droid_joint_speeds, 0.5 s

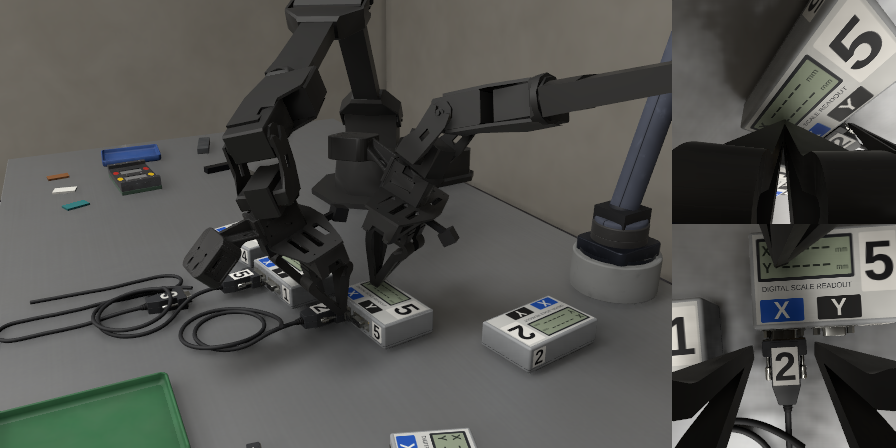R joints 47 39 71 14 85 41, 344 -95 32, -34 -2 -94, -5 100 0, 43. L joints 73 42 64 -16 54 23, 279 -95 45, 31 -28 -91, 82 56 11, 0. Camera 620 484 376, -42 -83 -37, -89 46 -3

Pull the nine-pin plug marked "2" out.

[0.01, 0.02, 0.06, 0.00, -0.08, -0.01, 0.41, 0.00, 0.00, 0.00, 0.00, -0.01, 0.00, 1.00]
